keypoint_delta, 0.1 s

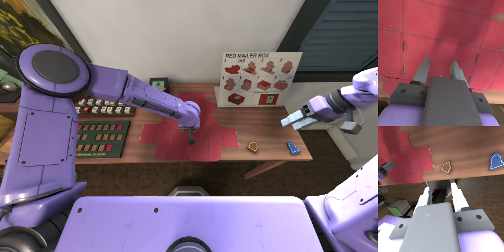R 382 396 254, -33 94 6, 94 33 -4, 48. L 0 572 336, 1 97 26, 100 0 -6, 50. Base. Head 0 58. Camera 1363, 0 85 53, 100 0 0

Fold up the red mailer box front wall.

R485588459437433522411477519 L500531500500500500500500500 B500500500 E499500
